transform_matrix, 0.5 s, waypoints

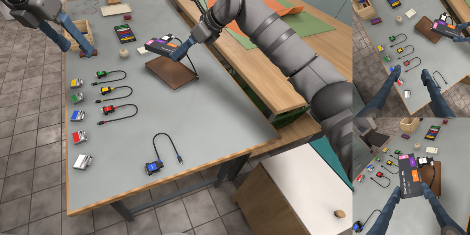R 696 36 211, 29 56 -78, 88 -47 -1, 59. L 534 305 316, 36 -10 -93, -26 -97 0, 60. Camera 95 6 600, 62 5 -79, 7 -100 0
right matrix: 0.375 0.881 0.288 0.696 0.682 -0.472 0.559 0.036 0.629 -0.013 -0.778 0.211; gripper: 0.059
left matrix: 0.895 -0.259 0.364 0.534 -0.240 -0.966 -0.097 0.305 0.377 0.000 -0.926 0.316; gripper: 0.060

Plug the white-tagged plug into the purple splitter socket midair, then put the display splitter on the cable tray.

right matrix: 0.434 0.827 0.358 0.775 0.639 -0.563 0.525 0.036 0.635 0.000 -0.772 0.143; gripper: 0.049
left matrix: 0.896 -0.258 0.362 0.534 -0.240 -0.966 -0.094 0.305 0.374 -0.002 -0.927 0.316
